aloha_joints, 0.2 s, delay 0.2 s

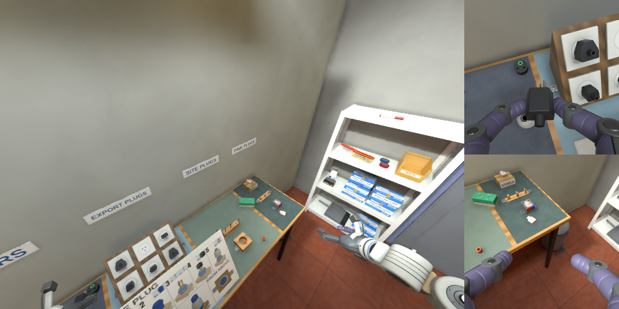R joints -16 19 29 119 -50 -44 134, 396 -416 249, 77 0 -64, 0 -100 0, 64, tips 0 -41 146, 0 40 146. L joints -19 -10 39 125 -37 -66 111, 295 426 182, 52 21 -83, 36 -93 0, 23, tips 0 18 145, 0 -21 146. Torso joints 614. Base. Camera 101 -10 804, 84 -9 -54, -11 -99 0
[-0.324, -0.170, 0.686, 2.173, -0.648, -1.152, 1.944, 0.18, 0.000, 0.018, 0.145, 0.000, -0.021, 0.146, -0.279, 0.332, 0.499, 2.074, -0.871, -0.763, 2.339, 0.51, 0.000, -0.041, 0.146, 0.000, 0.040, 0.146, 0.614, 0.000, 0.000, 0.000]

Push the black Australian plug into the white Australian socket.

[-0.001, 0.080, 0.162, 1.994, -0.342, -1.683, 2.255, 0.06, 0.000, -0.011, 0.128, 0.000, 0.025, 0.117, -0.278, 0.333, 0.499, 2.074, -0.872, -0.763, 2.340, 0.51, 0.000, -0.041, 0.146, 0.000, 0.040, 0.146, 0.614, 0.000, 0.000, 0.000]
